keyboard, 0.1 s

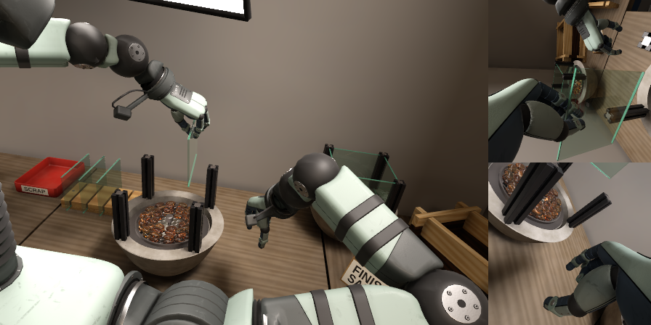R 78 472 570, 1 100 0, -40 0 92, 30, tips 13 10 105, 12 69 105, 5 36 62, -8 34 55. L -73 299 673, 10 87 48, -99 4 12, 0, tips 12 -33 104, 19 -44 106, 3 -43 105, -8 -31 49. Base. Camera 1490, 5 47 88, 99 -11 0

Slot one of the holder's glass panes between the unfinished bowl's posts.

L> d8 s6
